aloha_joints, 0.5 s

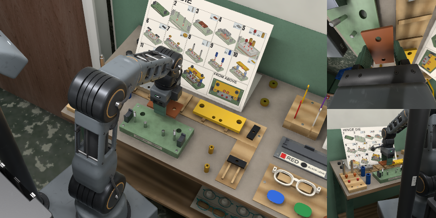R joints -12 4 121 0 55 89, 406 75 86, 0 1 -100, 97 22 1, 55. Torso joints 360. Base. Camera -248 -487 1152, 47 41 -78, 67 -74 1
[-0.208, 0.062, 2.111, 0.008, 0.964, 1.549, 0.58, 0.360, 0.000, 0.000, 0.000]

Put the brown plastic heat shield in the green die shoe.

[-0.208, -0.114, 2.354, 0.009, 0.904, 1.549, 0.48, 0.360, 0.000, 0.000, -0.001]
